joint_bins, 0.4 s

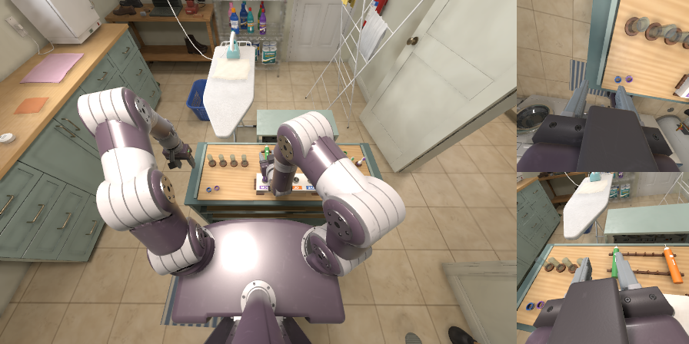R joints -29 14 58 109 17 -67 -1, 459 -37 220, 89 18 -42, 21 -98 2, 46. L joints 21 23 33 91 0 33 -21, 426 328 189, 0 0 -100, 0 -100 0, 52. Torso joints 845. Base. Head 0 60. Camera 9 1 854, 50 0 -87, 0 -100 0

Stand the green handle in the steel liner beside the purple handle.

157 128 93 125 80 220 130 125 128 128 128 128 128 128 128 141 128 128 128 128 128 128
